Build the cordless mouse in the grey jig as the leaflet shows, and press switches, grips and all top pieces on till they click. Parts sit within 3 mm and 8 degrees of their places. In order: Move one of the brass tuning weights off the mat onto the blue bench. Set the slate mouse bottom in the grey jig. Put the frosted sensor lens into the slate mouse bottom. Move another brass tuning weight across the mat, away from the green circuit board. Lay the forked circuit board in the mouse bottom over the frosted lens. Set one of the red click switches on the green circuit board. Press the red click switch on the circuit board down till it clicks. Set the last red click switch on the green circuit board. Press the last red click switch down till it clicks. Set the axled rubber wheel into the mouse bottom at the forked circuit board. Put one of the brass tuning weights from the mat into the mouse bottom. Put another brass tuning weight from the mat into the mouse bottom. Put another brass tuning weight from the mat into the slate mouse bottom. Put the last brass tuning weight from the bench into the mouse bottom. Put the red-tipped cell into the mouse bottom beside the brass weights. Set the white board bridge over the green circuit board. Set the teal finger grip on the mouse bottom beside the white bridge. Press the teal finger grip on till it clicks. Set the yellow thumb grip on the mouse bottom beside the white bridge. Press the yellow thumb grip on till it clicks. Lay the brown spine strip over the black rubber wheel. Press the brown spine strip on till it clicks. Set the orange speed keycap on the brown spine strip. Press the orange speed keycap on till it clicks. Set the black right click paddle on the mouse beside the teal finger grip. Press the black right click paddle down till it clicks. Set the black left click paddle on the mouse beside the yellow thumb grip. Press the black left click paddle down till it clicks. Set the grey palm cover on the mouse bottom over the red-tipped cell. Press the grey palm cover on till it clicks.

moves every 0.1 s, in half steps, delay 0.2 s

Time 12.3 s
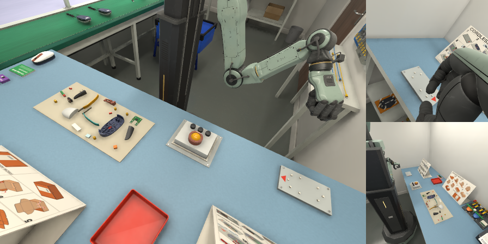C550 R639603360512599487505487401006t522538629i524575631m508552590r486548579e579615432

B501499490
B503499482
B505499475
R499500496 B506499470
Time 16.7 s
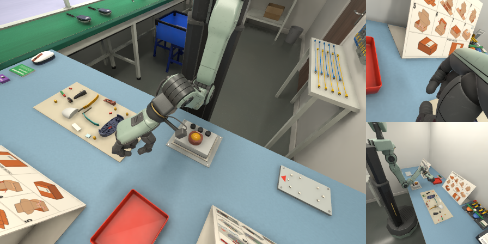C550 R472625324496600492403494476006t522538629i524575631m508552590r486548579e535620402

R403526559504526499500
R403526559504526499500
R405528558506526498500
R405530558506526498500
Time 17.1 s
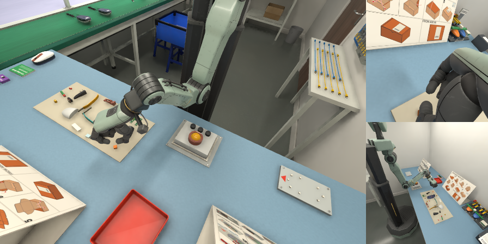C550 R453631335497600496400497493006t522538629i524575631m508552590r486548579e529619402

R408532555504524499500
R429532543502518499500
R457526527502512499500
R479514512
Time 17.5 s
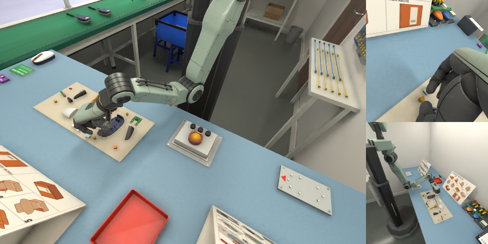C550 R430639349500600499401500513006t522538629i524575631m508552590r486548579e521617401

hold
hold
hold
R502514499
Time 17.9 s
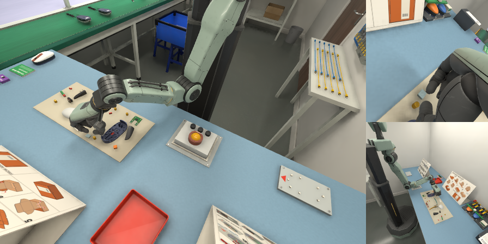C550 R426641352501600500401501517006t522538629i524575631m508552590r486548579e518617401

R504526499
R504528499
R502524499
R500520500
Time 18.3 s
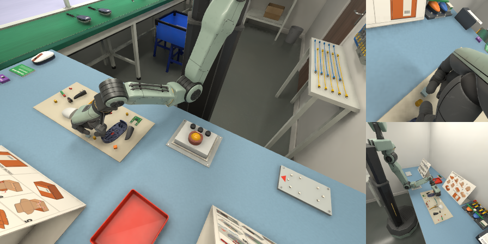C550 R426644352500600500401500517006t522538629i524575631m508552590r486548579e520617402

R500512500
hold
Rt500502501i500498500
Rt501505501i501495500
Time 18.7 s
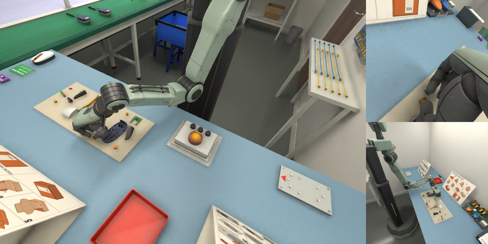C550 R427647352500600500401500517005t522539627i524575631m508552590r486548579e520617402

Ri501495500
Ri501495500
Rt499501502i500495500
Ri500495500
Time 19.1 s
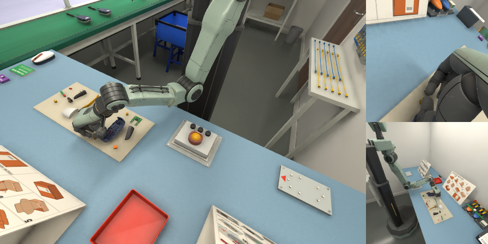C550 R426648351501600500401501517000t523545627i525570631m508552590r486548579e520617402

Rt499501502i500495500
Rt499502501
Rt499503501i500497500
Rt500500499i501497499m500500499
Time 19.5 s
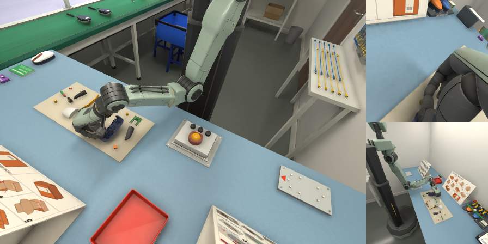C550 R426648351500600500401501517000t523548628i525565631m508552590r486548579e520617402

R503502501t500502499i501495498m500500496r500500497
R503492501t500501499i501496498r500500496
R503480501m500500496
R500466500m500500497r500501497
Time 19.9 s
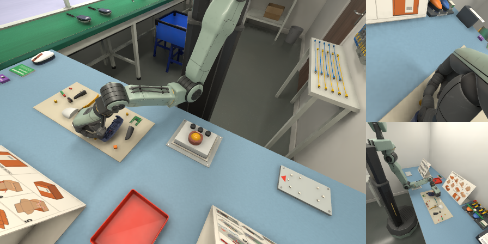C550 R427648352500600500401500517000t523548628i525563631m508552587r486548578e520617402

R500462500m500500497
R500476500t500501500i500498499r500501498
hold
Rt500501499
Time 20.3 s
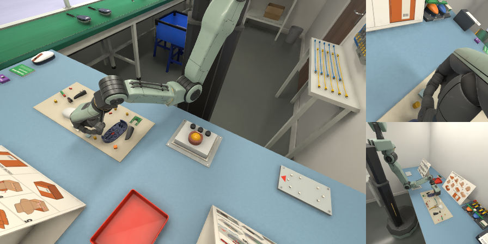C550 R427641352500600500401500517000t522548628i525563631m508552583r486549574e519617401

Rt500501499
R500498500500498500500
R500498500500486500500t500498500i500502499m500500501r500499501
R500500500498472501500t500493500i499508499m500500503r500499504
R500500500498454501500t500490501i499511500r500499506
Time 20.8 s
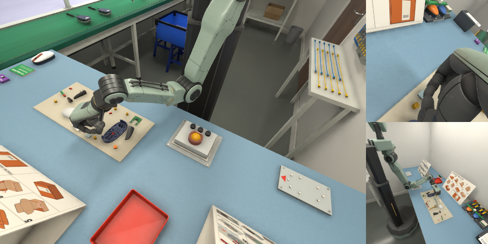C550 R427641352500600500401500516000t522548628i525563631m508552583r486550573e519617401

R500500500500440500500i499510500m500500503
R497500499498434501500t500496500m500500503
R497500499498432501500m500500504r500500501
R500500500498434501500
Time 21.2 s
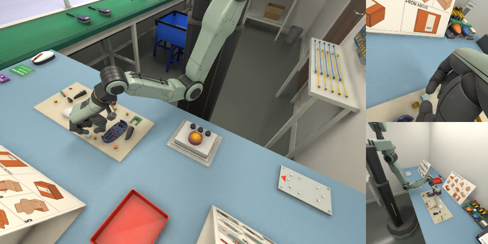C550 R427641351500600500403500477006t522538629i524575630m508552586r487548579e520618405

R500500500497436499500i500499500
R500500500497450499500
R497500499499466498500
R500500500500482500500
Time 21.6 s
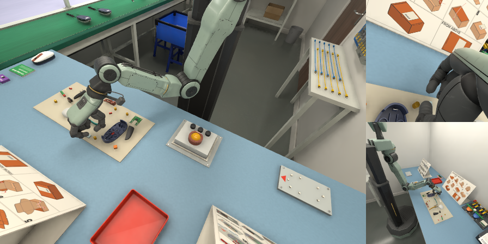C550 R426641351500600499425500433007t522538628i524575630m508552590r487548580e518618409

R500500500
hold
hold
R500518500
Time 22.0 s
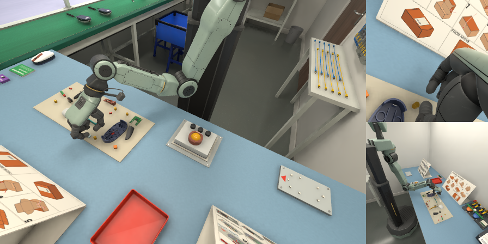C550 R426641351500600499434500425007t522538628i524575630m508552590r487548580e515617409

R500534500
R500534500
R500526500
R500518500
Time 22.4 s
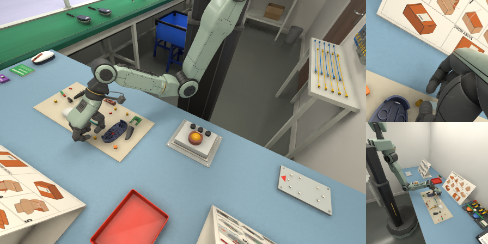C550 R426645351501600499434500425007t522538628i524575630m508552590r487548580e516617409

R500512500
hold
hold
Rt500501500i500499500
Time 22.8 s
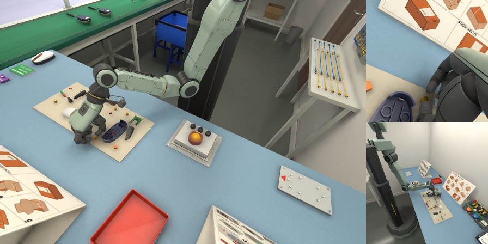C550 R426649351501600499433500425007t522538628i524575630m508552590r487548580e517618410

Rt500504500i500496500
Ri500496500
Rt500503500i500495500
Rt500502500i501495500
Rt500503500i501495500
Rt500503500i501495500
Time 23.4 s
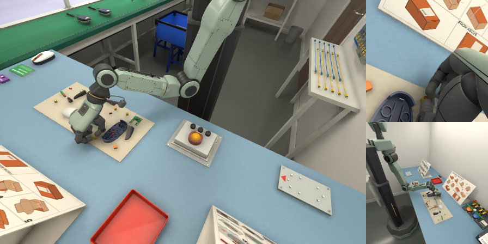C550 R426649351500600499433500425001t522541628i524571630m508552590r487548580e517618410

Rt500500501i500495500
Rt500501499i500499499m500500499r500500499
Rt500503498i500498498m500500496r500500497
Rr500500496
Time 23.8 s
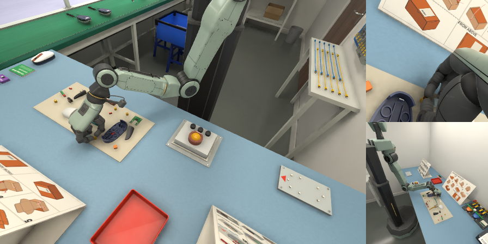C550 R426649351500600499433499425000t522543629i525566631m508552590r487548580e517618410

R500498500t501505498i501496498m500500496
R500496500m500500496r500500497
R500486500m500500496r500500497
R500476500m500500496r500500497
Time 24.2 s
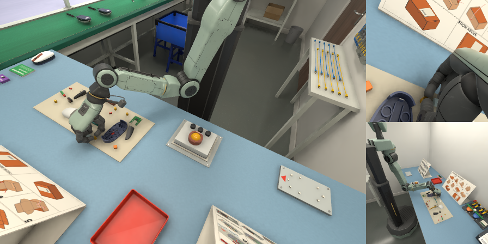C550 R426649351500600499433500425000t522543629i525566630m508552586r487548576e517618410

R500466500m500500496r500501497
R500464500
R500476500m500501498r500501498
hold
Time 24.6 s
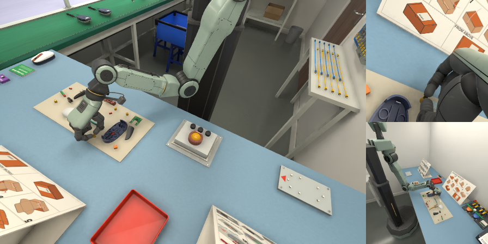C550 R426644351500600499433499425000t522543629i525566631m508552580r487549572e516617409

Rm500501499r500501498
hold
R502498499
R516488496499496498500
R537480490499492498500
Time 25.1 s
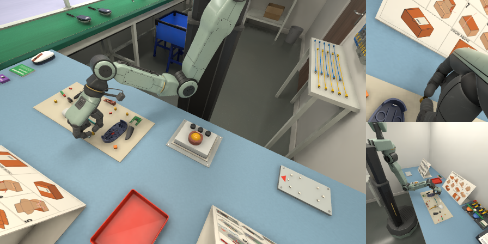C550 R426641351500600499433500425000t522543629i525566631m508554578r486550569e515617409

R564480482502486499500
R586484473502480499500
R595490469502478499500
R598496471502478499500
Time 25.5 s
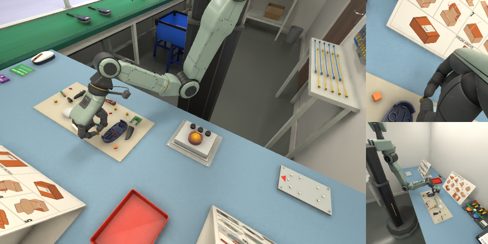C550 R434637349501600499438500422000t522543629i525566631m508554578r486551569e518618409

R599504472499476498500
R596510471499476498500
R592520473501478497500
R584532474501482497500
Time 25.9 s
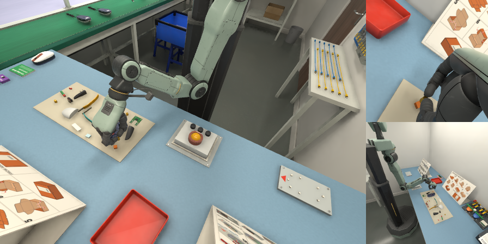C550 R453636343500600501450501413000t522543629i525566631m508554578r486551569e529620412

R552540484499488498500
R518542495
R500528500
hold
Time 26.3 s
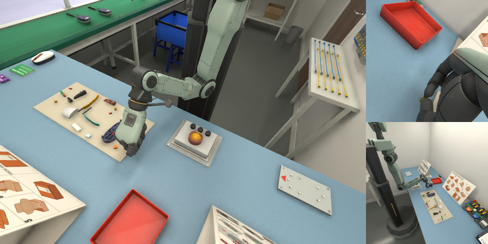C550 R472643338501600501464502407000t522543629i525566631m508554578r486551569e538622416

R500500500
hold
hold
R500510500
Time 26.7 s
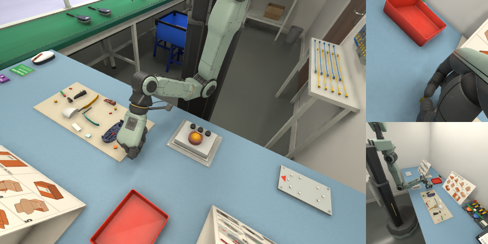C550 R472646338501600501465501406000t522543629i525566631m508554578r486551569e539622417

R500518500
R500516500
R500510500
R500506500
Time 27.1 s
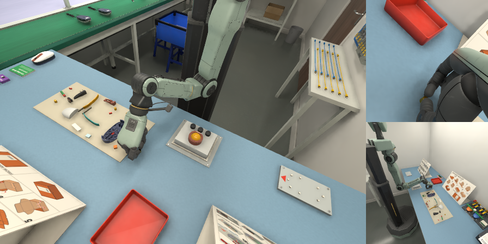C550 R473648338501600501465501406000t522543629i525566631m508554578r486551569e540622418

R500504500
hold
hold
hold
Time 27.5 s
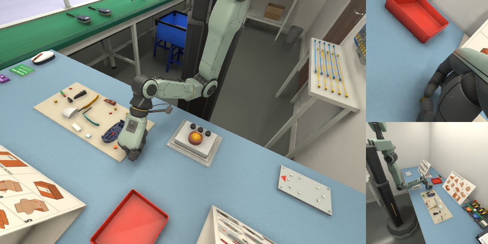C550 R472650338501600501465501406000t522543629i525566631m508554578r486551569e540622418

Rt500502499i500498499
Rt500499500i500499500
Ri500501500
Rt500499500
Rt500499500i500503500m500500501r500500501
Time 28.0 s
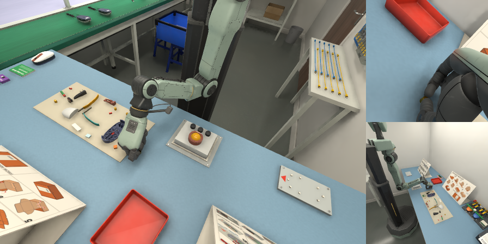C550 R473650338501600501465501406000t522542629i525566631m508554578r486551569e540622418

Rt500497500i499505500m500499506r500499505
Rt500498500m500499508r500499507
Rt500499500m500499508r500499507
Rt500501500m500500506r500499505
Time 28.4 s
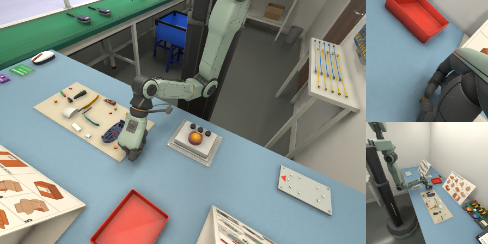C550 R473650338501600501465501406001t522541629i525569631m508553580r487550571e540622418

Rm500500503r500499503
R500498500m500500502
R500494500r500500501
R500486500
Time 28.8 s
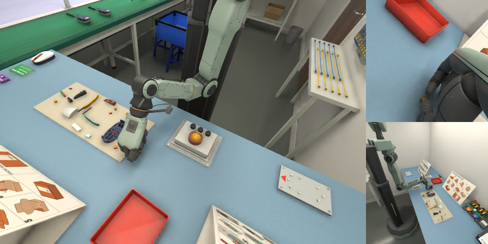C550 R472650338501600501465501406002t522540629i524572631m508552588r487549578e540622418

R500474500
R501474502
hold
R500498500
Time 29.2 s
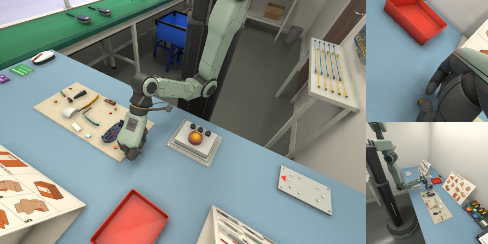C550 R472647338501600501465501406002t522541629i524572631m508552589r487548579e539622417

hold
hold
R500476500
R500454500
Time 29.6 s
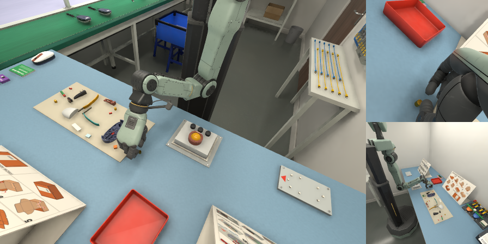C550 R473645338501600501465501406002t522541629i524572631m508552589r487549579e539622417

R500466500
hold
hold
Ri500501500
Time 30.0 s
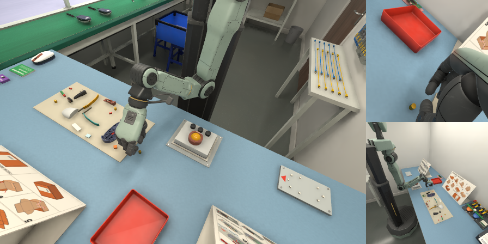C550 R473639338501600501465501406002t522541629i524572631m508552589r487549579e537622415

Rt500493507i499511505m499502506r500500502
Rt500468518i497531510m498516528r499501515
Rt498437511i497564502m496556545r497529546
Rt496429492i500561494m498586533r496582549
Rt497452484i504541489m499585507r498601524
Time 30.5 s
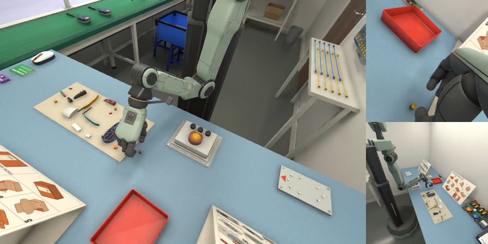C550 R473639338501600501465501406037t522521643i522595640m507560609r486548590e536622415

Rt497476484i506522489r501569499
Rt501493492m501520491r502527491
Rt501496495r500512493
Ri501502499
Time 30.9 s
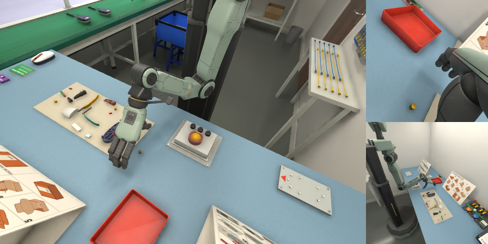C550 R473639338501600501465501406115t518458629i526652628m505653629r484647628e536622415

R496498501t500502501i500499502m500499502r500501501
R485488512500502500500t500506504i500495505m500495506r500494506
R467478526498506501500t500508508i500492508m500492508r500490509
R443478546498512501500t500511509i500490509m500490509r500489509
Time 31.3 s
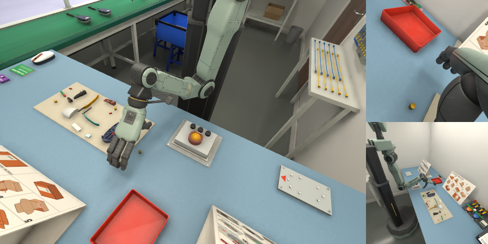C550 R472638338501600501465501406115t519457627i527654627m506655628r484654625e536622415

R421486563498514501500t500512509i500489509m500489509r500489509
R412496571501516502500t500510507i500489509m500489509r500489508
R415504567501516502500t500507504i500489508m500489508r500495504
R437512552501512502500t500504502i500495503m500495503r500495503
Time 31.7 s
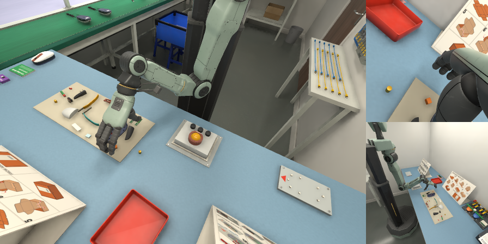C550 R458634349501600499456499410115t519471638i527642638m506642639r484640637e532621414

R458514536501508502500t500503502i500495503m500496503r500497502
R481510516t500503502m500498501
R495504504t500500501i500498501
Rt500500498i500496501m500497500
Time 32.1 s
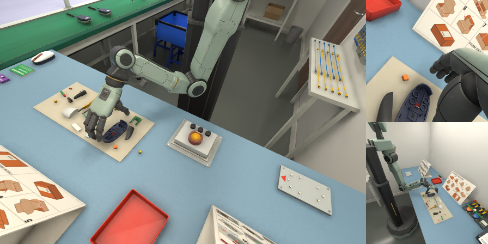C550 R445637360500600499449499414115t519477642i527634644m506634645r484634641e527620415

Rt500499499i501500500m500499500
R500502500t500501500i500502499m500501499
R499516498t500504502i500501500m500501500
R499530498t500500501
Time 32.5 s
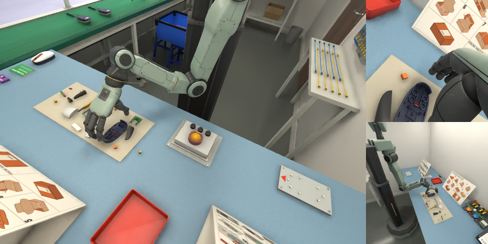C550 R445637360500600499449499414115t519478642i527631645m506632646r484633641e527620415

R500532500t500499500m500501500
R500526500t500504501i500497501m500498500
R500518500t500501501i500501500m500500501
R500512500
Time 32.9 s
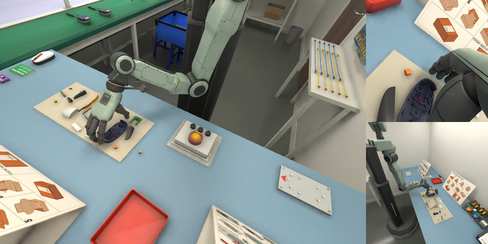C550 R445643359500600499449499414115t519479643i527632645m506633645r484633641e529621416

Rm500501500
hold
Rt500502501i500496502m500497501r500499501
Rt500506503i500492504m500494504r500495503
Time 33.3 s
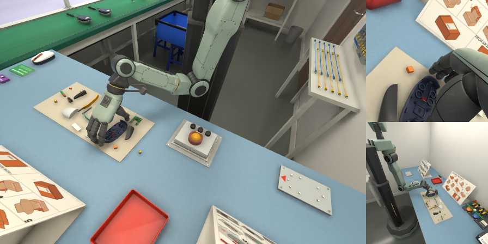C550 R445645359500600499449499414115t519480644i527633645m506633646r484633641e530621416

Rt500509504i500490504m500491504r500492504
Rt500511503m500489502r500490503
Rt500505502i500496501m500495501r500495501
Rt500499500m499500500r500496500
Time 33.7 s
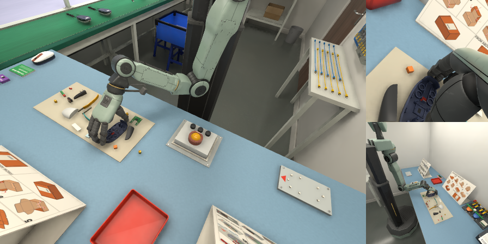C550 R445645359500600499449499414115t519486647i527624649m506625650r484627645e530621416

Rt500503501i500494502m499500500r500495500
Rt500510502i500493502m500498500r500495500
Rt500514503i500491502m500496500
R500500500
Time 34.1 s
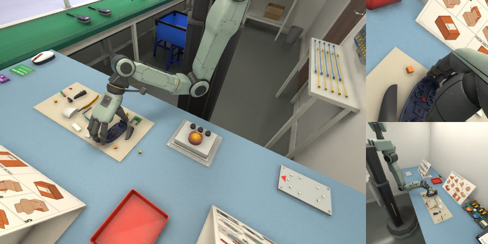C550 R445645359500600499449499414115t519486647i527623649m505623650r484621645e530621416

R500496500t501515505i499490502m500495501r500497500
R500488500
R500478500
R501468502
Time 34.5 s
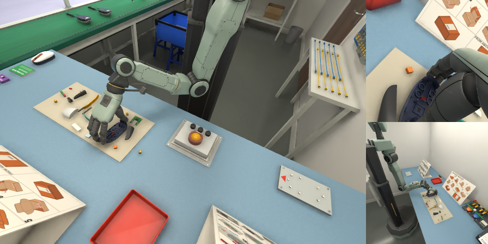C550 R445644359500600499449499414115t520488647i527623650m505621650r484616645e530621416

R500462500
R500476500
R500492500
hold
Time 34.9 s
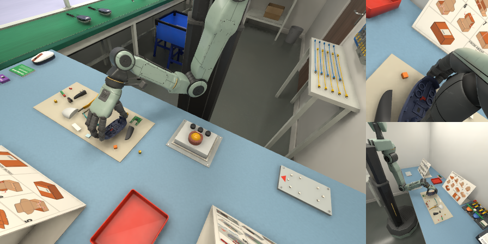C550 R445637359500600499449499414115t520488648i527622650m505621650r484615645e527620415

hold
R512478493500496500500t499514503i500490502
R528456483500492500500
R554450468501484502500
R581452455501476502500
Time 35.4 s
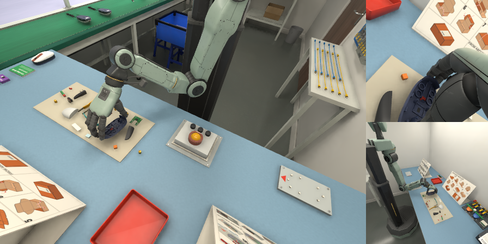C550 R445636359500600499450499414115t520488648i527622650m505621650r484615645e526620415

R597460447502472499500
R602470448501472497500
R604478447499472498500
R606482448499472498500
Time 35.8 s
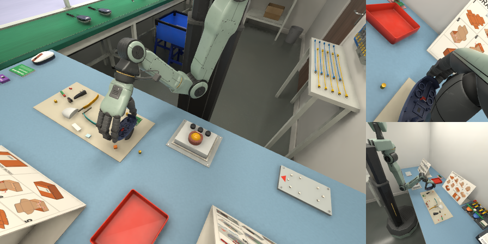C550 R459626352498600500462499407114t519488648i527622649m505621650r484615645e528620413

R607484450499472498500
R610488451499470498500
R610490453500470500500
R611492455500472500500
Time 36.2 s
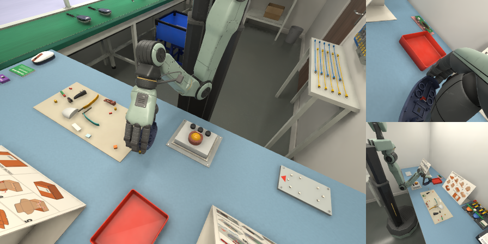C550 R485620339498600500485500401114t519488648i527622649m505621650r484615645e533621412

R612494457499472498500
R613494458499472498500
R613496460499472498500
R614498462499474498500
